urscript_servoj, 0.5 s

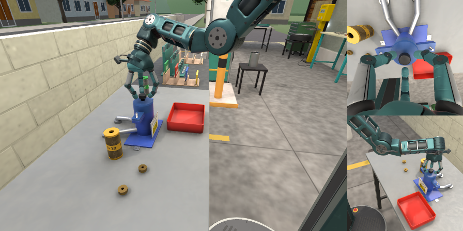R joints -3 31 69 40 -93 103, 557 95 182, 0 1 -100, -9 -100 -1, 45, tips 0 -31 153, 27 16 153, -26 15 152. Torso joints 839. Base. Camera 25 518 461, 57 -65 -49, -75 -66 1
servoj([-0.0498, 0.5436, 1.2093, 0.6969, -1.6200, 1.7920])
rq_move(177)
set_thumb([0.000, -0.031, 0.153])
set_index([0.027, 0.016, 0.153])
set_middle([-0.026, 0.015, 0.152])
set_torso([0.839])
set_base([0.000, 0.000, 0.0000])

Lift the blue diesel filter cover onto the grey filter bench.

servoj([-0.0496, 0.5404, 1.1892, 0.6968, -1.6012, 1.7753])
rq_move(191)
set_thumb([0.000, -0.026, 0.153])
set_index([0.022, 0.013, 0.153])
set_middle([-0.022, 0.013, 0.152])
set_base([0.000, 0.000, 0.0002])
